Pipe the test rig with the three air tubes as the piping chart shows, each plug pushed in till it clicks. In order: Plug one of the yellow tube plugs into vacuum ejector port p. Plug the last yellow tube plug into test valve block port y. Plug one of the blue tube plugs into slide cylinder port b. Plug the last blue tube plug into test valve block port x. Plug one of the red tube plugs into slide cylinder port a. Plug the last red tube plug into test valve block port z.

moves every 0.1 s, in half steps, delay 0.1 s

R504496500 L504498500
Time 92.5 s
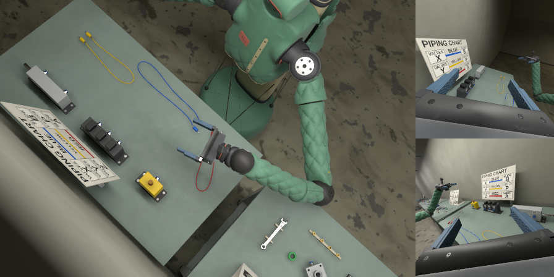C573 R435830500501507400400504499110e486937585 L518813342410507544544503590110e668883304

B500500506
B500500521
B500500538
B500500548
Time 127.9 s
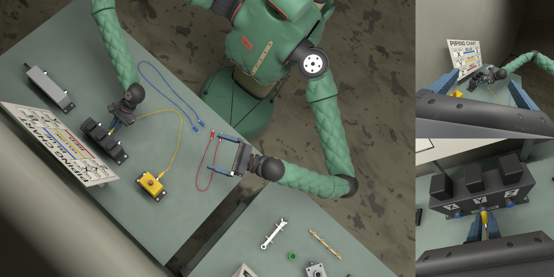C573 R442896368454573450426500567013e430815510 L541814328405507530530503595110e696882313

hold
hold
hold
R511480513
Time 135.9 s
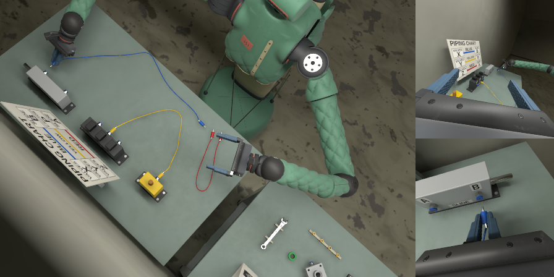C573 R371896442453573451428500569013e446844585 L541814328405507530530503595110e696882313

R497496494
R500496496
hold
hold
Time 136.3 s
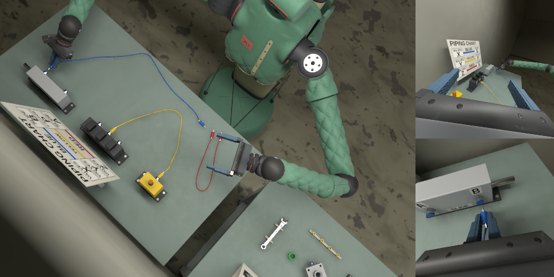C573 R370896441453573451428500569013e446844584 L541813328405507530530503595110e696882313

hold
R504496500
R506496501
R506494499
hold
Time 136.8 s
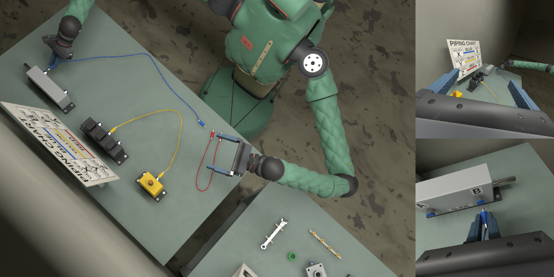C573 R370896441453573451428500569013e446844584 L541814328405507530530503595110e696882313

hold
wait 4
R502496498
R499498494
R497498492e490486479
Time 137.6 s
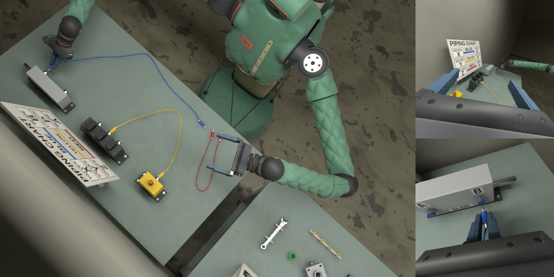C573 R370896440453573451428500569013e446844584 L541814328405507530530503595110e696882313

R495498491498500502500e488484477
R495494491e490488483
R495496493500500500500
R495496493
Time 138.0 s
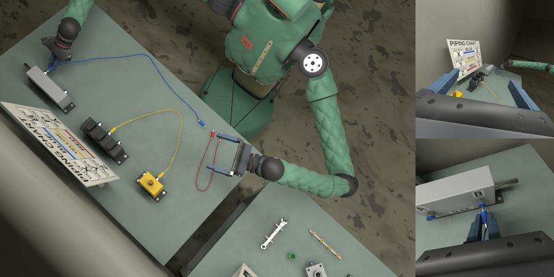C573 R369896438453572450428500569013e444842581 L541814328405507530530503595110e696882313

R495496491
R493496489
R493496489
R493496489
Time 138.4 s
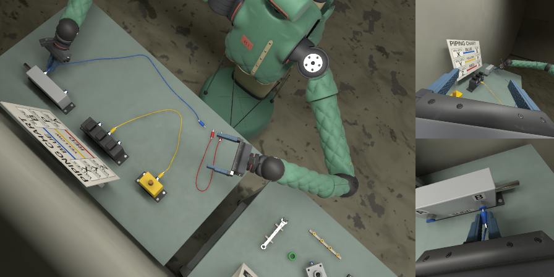C573 R368896437453573450427500569013e443841580 L541813328405507530530503595110e696882313

R491496489
R489496487
R491496489
R502496500500500500500
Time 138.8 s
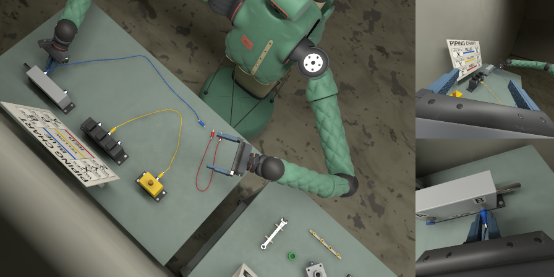C573 R366896436453573451427500569013e442840578 L541813328405507530530503595110e696882313

R502496500498500502500
hold
hold
hold
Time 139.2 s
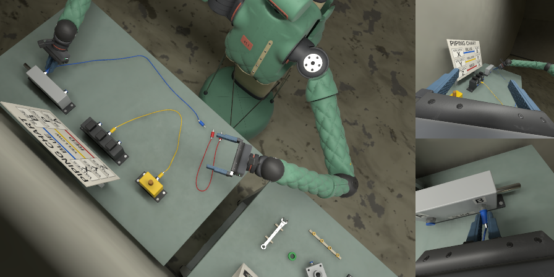C573 R366896436453573451428500569013e443841578 L541814328405507530530503595110e696882313

hold
hold
R504496500
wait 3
R504496500500500502518
hold
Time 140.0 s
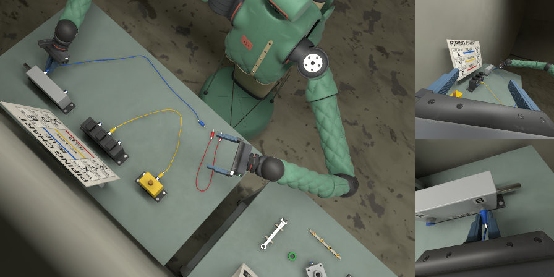C573 R366896436453573450428500569013e443841579 L541814328405507530530503595110e696882313

hold
hold
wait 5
R502496502
hold
